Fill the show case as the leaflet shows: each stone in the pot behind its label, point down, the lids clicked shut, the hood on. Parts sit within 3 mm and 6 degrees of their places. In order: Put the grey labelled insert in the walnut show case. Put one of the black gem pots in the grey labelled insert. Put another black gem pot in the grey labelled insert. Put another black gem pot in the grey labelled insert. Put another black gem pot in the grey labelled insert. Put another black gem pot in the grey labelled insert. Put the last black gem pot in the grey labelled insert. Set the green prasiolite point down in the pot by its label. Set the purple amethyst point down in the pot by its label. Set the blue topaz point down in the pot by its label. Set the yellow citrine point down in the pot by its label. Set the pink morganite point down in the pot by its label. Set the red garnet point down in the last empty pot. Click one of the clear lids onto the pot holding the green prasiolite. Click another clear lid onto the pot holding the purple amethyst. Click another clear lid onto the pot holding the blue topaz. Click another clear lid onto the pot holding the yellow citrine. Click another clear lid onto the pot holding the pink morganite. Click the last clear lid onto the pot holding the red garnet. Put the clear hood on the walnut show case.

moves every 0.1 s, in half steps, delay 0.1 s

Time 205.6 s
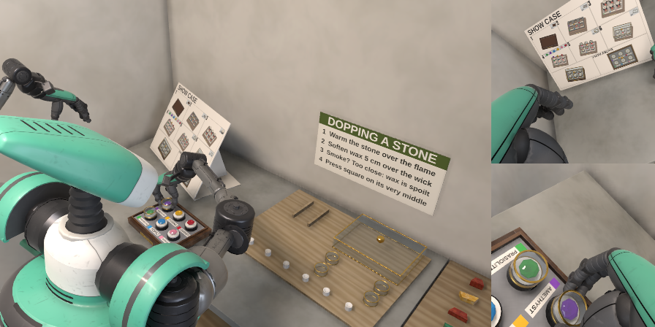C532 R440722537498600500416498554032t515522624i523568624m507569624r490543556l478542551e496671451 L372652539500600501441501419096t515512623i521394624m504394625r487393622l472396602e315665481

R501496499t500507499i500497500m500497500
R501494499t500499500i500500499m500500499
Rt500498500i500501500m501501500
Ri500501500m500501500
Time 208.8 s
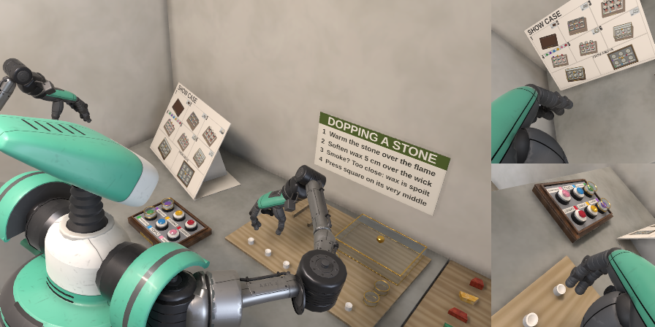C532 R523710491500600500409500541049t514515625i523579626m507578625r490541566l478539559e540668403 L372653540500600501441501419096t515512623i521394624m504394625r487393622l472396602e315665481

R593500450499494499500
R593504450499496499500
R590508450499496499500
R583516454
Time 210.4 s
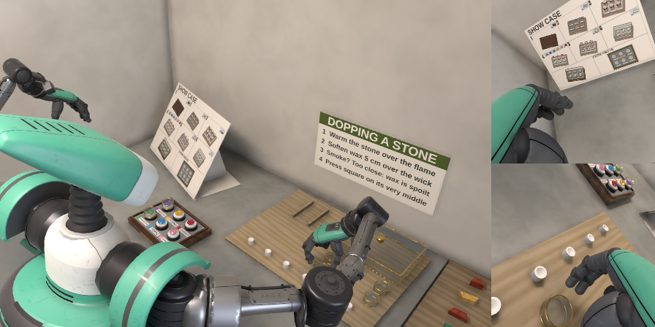C532 R558723472500600500407500536049t514515625i523579626m507578625r490541566l478539559e541671395 L372653540500600501441501419096t515512623i521394624m504394625r487393622l472396602e315665481

R499528499t500505500i500495500m500495500
R500516500t500505500i500494500m500495500
Rt500504500i500494500m500495500
Rt500504500i500494500m500495500
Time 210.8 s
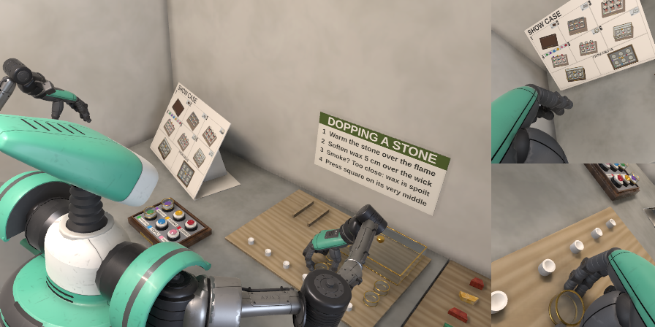C532 R558728471500600500407500536037t515520625i523572626m507572625r490541566l478539559e541673396 L372653540500600501441501419096t515512623i521394624m504394625r487393622l472396602e315665481

Rt500501500i500499500m500499500
Rt501511498i500496499m500496499r500500498l501500499
Rt502521495i499492498m499492497r500500497l501500497
Rt502526493i499488497m499489496
Rt502524493r500500497l501500497
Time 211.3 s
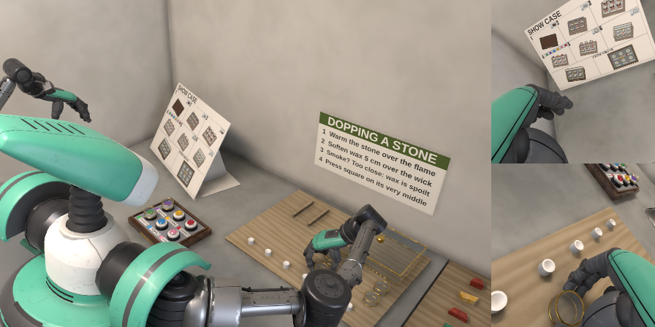C532 R558728471500600500407500536033t515522624i524570626m506571626r490541565l479539558e541673396 L372653540500600501441501419096t515512623i521394624m504394625r487393622l472396602e315665481

R500496500t502525493i498486496m500487495r500500497l501501497
R500480500
R497460500r500500497l500500498
R491444502l500500498e505478493
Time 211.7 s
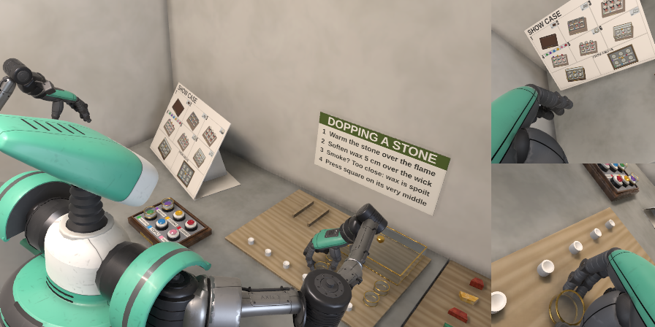C532 R558726471500600500407500536032t515523624i524570625m506570625r490541561l480540554e541673395 L373653540500600501441501419096t515512623i521394624m504394625r487393622l472396602e315665481

R478436506500498500500r500500497e505472493
R453442516500494500500
R427454526500490500500m500488496r499501498l500501499
R411470533500488500500
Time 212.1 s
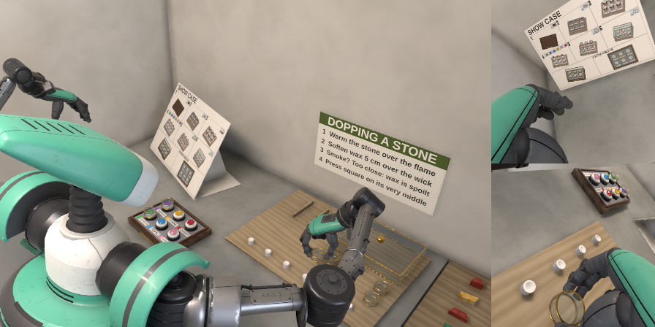C532 R553714473501600501406500534032t515523624i524569625m506570625r491541558l479540552e542668394 L373653540500600501441501419096t515512623i521394624m504394625r487393622l472396602e315665481

R402482535500486500500
R399492535499484501500r500501499l500501499e495498524
R399496535500484503500e494498532
R399498535501484501500e491502535
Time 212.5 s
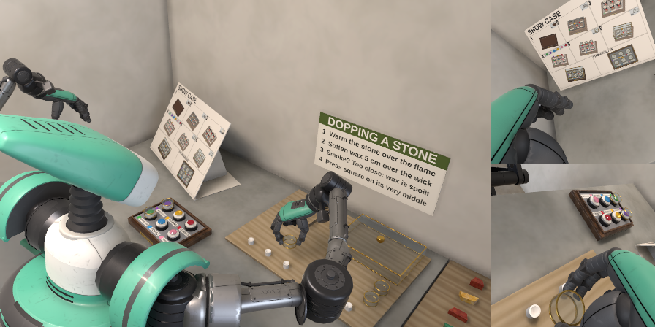C532 R533710481501600500403501525032t515523624i524569625m507570625r490542557l479541552e541667398 L372653540500600501441501419096t515512623i521394624m504394625r487393622l472396602e315665481

R398500536501484501500e487504542
R396500535500484500500
R398500534500484500500
R399500535500484500500
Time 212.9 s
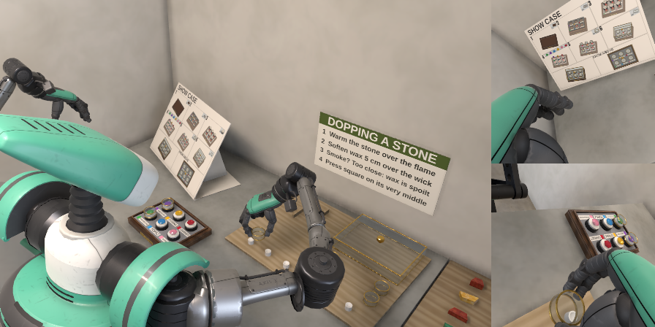C532 R511709489501600500401501513032t515523624i524569625m507570625r490542556l478541551e539668407 L373653540500600501441501419096t515512623i521394624m504394625r487393622l472396602e315665481

R401498537501484501500e473500560
R399498535501486501500e469498561
R399498535501486501500e463500561
R399500535500484500500e455500566
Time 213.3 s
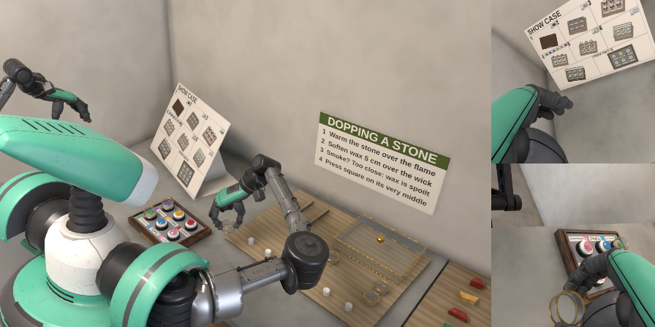C532 R489709496500600500400500501032t515523624i524569625m507570625r490542556l478541551e533668420 L373653540500600501441501419096t515512623i521394624m504394625r487393622l472396602e315665481

R398500536500484500500e447498567
R398500536501484501500e442498564
R399500535503484500500e436498561
R399502535503486500500e431498561
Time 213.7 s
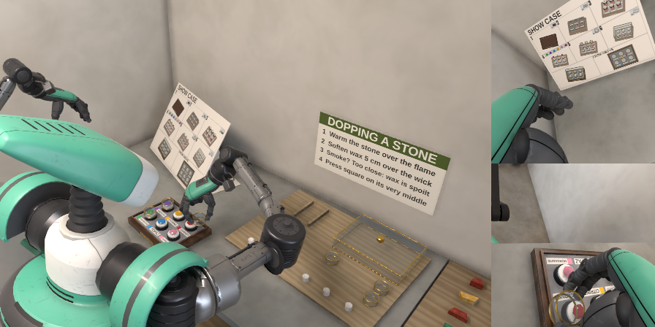C532 R467710504500600500401500489032t515523624i524569625m507570625r490542556l478541551e521668435 L372653540500600501441501419096t515512623i521394624m504394625r487393622l472396602e315665481

R401506534500486500500e424498556
R409510531500490500500e427494548
R424514526503494500500e439486537
R451520518503496500500e459492521
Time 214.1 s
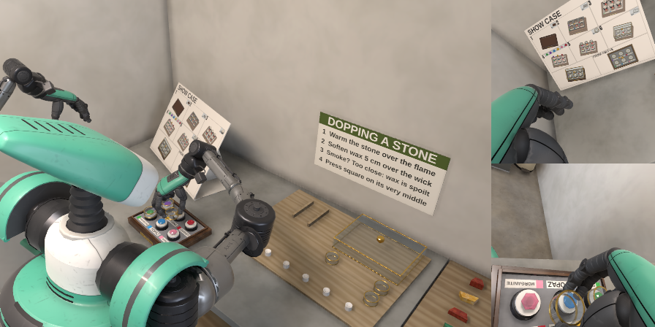C532 R446711512500600500402500479032t515523624i524569625m507570625r490542556l478541551e505667447 L372653540500600501441501419096t515512623i521394624m504394625r487393622l472396602e315665481

R476522509
R491516502
hold
hold
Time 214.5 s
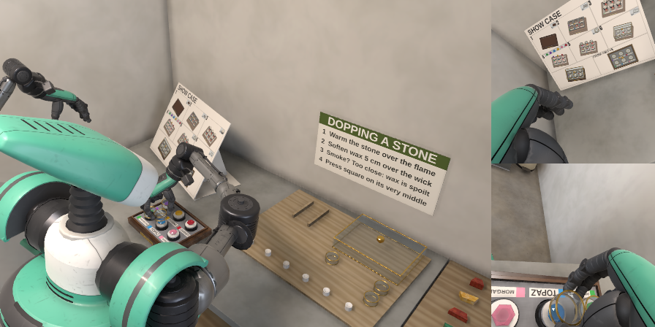C532 R439715514500600501403501477032t515523624i524569625m507570625r490542556l478541551e499667450 L372653540500600501441501419096t515512623i521394624m504394625r487393622l472396602e315665481

hold
R501506499499500501500
R501514499498500504500
R501516499
